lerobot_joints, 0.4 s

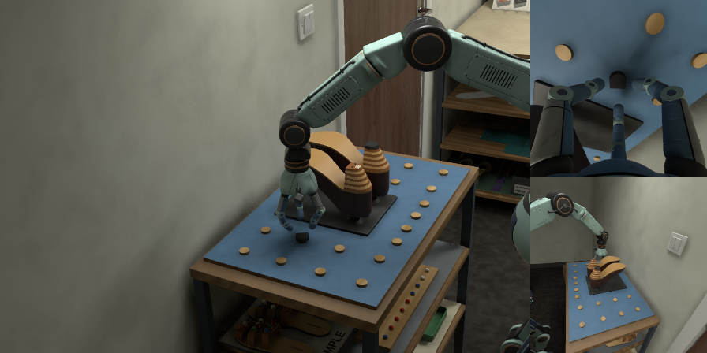R joints -25 52 72 -3 51 28, 553 267 72, 0 0 -100, 100 -1 0, 46, tips 0 -31 147, 26 15 147, -27 15 147. Torso joints 309. Base. Camera -188 1582 1001, 47 -75 -47, -86 -50 -7
{"j1.pos": -25.3, "j2.pos": 51.9, "j3.pos": 72.4, "j4.pos": -3.1, "j5.pos": 51.0, "j6.pos": 27.8, "grip.pos": 32, "thumb_x.pos": 0.0, "thumb_y.pos": -31.3, "thumb_z.pos": 146.8, "index_x.pos": 26.4, "index_y.pos": 15.2, "index_z.pos": 147.1, "middle_x.pos": -26.7, "middle_y.pos": 15.4, "middle_z.pos": 146.9, "t1.pos": 309.2, "forward.pos": 0.0, "left.pos": 0.0, "turn_left.pos": 0.0}

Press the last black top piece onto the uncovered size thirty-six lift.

{"j1.pos": -25.3, "j2.pos": 52.6, "j3.pos": 72.4, "j4.pos": -3.1, "j5.pos": 50.3, "j6.pos": 33.8, "grip.pos": 32, "thumb_x.pos": 0.0, "thumb_y.pos": -30.9, "thumb_z.pos": 146.7, "index_x.pos": 25.8, "index_y.pos": 14.7, "index_z.pos": 147.0, "middle_x.pos": -26.9, "middle_y.pos": 15.4, "middle_z.pos": 146.9, "t1.pos": 309.2, "forward.pos": 0.0, "left.pos": 0.2, "turn_left.pos": 0.0}
